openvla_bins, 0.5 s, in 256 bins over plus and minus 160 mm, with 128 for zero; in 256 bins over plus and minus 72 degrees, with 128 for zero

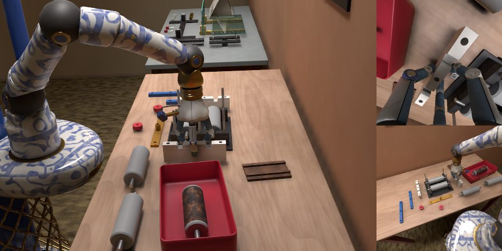R 18 64 1175, 6 93 36, 6 -36 93, 26, tips 0 -16 149, 19 13 147, -19 13 147. Base. Camera 627, -6 -89 -44

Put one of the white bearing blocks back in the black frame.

126 49 108 128 128 128 19 128 128 128 128 128 128 128 128 128 128 128 128
